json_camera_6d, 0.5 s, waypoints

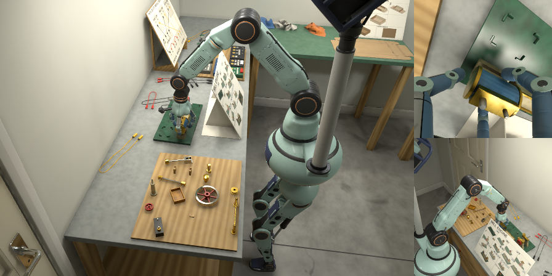R -118 -50 1481, -3 77 64, 16 -63 76, 62, tips 0 -38 146, 34 20 146, -34 20 146. Base. Camera 1853, 3 -76 -65
{"arm": {"position": [-0.118, -0.050, 1.481], "rotation": [-0.987, -0.126, 0.099, 0.156, -0.629, 0.761], "gripper": 0.062, "thumb": [0.000, -0.038, 0.146], "index": [0.034, 0.020, 0.146], "middle": [-0.034, 0.020, 0.146]}, "base": [0.000, 0.000, 0.000]}

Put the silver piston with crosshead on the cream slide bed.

{"arm": {"position": [-0.116, -0.094, 1.444], "rotation": [-0.987, -0.126, 0.098, 0.156, -0.629, 0.761], "gripper": 0.062, "thumb": [0.000, -0.038, 0.146], "index": [0.034, 0.020, 0.146], "middle": [-0.034, 0.020, 0.146]}, "base": [0.000, 0.000, 0.000]}
